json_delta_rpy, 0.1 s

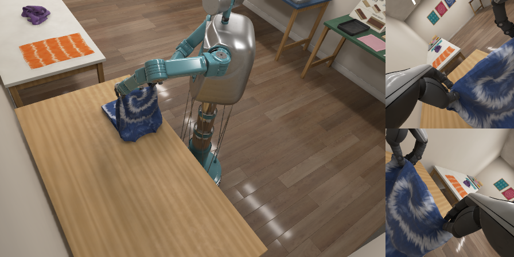R 377 19 303, 9 -6 -99, 86 -50 11, 1, tips 14 41 123, 20 56 125, 3 57 125. L 530 160 303, 7 -8 -99, -64 76 -10, 0, tips 22 -42 123, 23 -58 125, 3 -54 124. Base. Camera 140 1399 1504, -3 -67 -75, -99 -9 12

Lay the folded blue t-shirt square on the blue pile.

{"right": {"position": {"x": 0.2, "y": 0.1, "z": -9.9}, "grip": 0.00}, "left": {"position": {"x": 0.1, "y": 0.4, "z": -10.1}}}
